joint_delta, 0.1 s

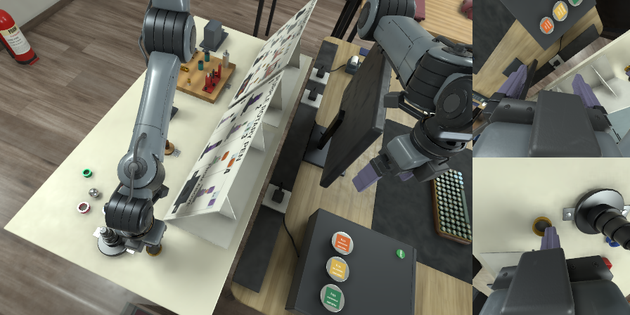R joints 23 9 23 48 4 -71 3, 505 -448 905, 1 0 -100, -51 -86 -1, 0. L joints 35 -12 -20 74 7 -110 17, 575 31 1181, 0 0 -100, 0 -100 0, 94. Torso joints 706. Base. Camera 698 -355 1610, -46 23 -86, 28 95 11

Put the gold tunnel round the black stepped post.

R494500490531495468491540 L502499501498500500500500 B500500500
